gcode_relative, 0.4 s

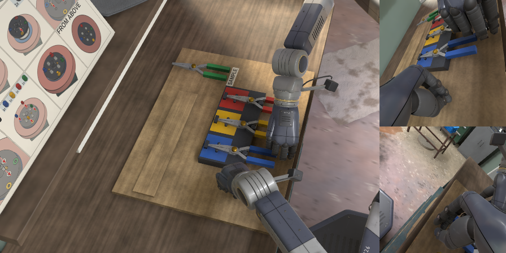R 327 23 44, 0 0 -100, -17 99 0, 1, tips 15 35 124, 24 51 126, 5 51 126, -10 41 66, -21 39 60. L 412 163 24, 2 -1 -100, -58 81 -2, 0, tips 14 -48 122, 22 -44 123, 6 -48 123, -10 -42 57, -22 -41 52. Base. Camera 267 815 1094, 24 -59 -77, -95 -32 -5

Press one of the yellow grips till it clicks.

T1 G91 G1 X-0.6 Y-11.2 Z-0.5 A0.0 B0.0 C-4.7 S0.5
T1 M100 (thumb) 0.0 5.0 0.1
T1 M100 (index) -1.2 -0.9 -1.0
T1 M100 (middle) 0.7 -0.9 -1.2
